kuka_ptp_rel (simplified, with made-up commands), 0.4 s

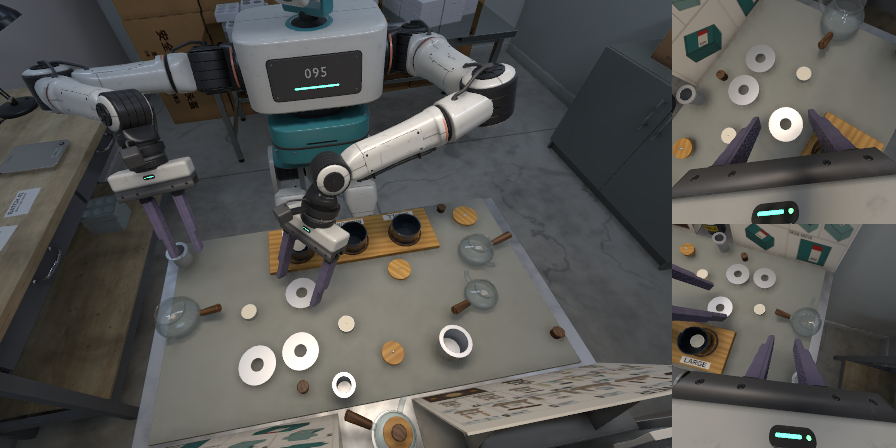R joints 114 79 -100 131 -97 77 44, 440 -302 149, 46 7 -88, 15 -99 0, 36. L joints 100 11 -105 92 -98 54 39, 510 -95 58, 31 -35 -88, -74 -67 0, 89. Torso joints 226. Base. Camera 815 -30 648, -61 5 -79, 13 99 -4

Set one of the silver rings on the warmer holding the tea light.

L: PTP_REL {A1 -2.24, A2 -0.39, A3 -1.51, A4 -0.39, A5 -2.76, A6 -1.72, A7 1.10}
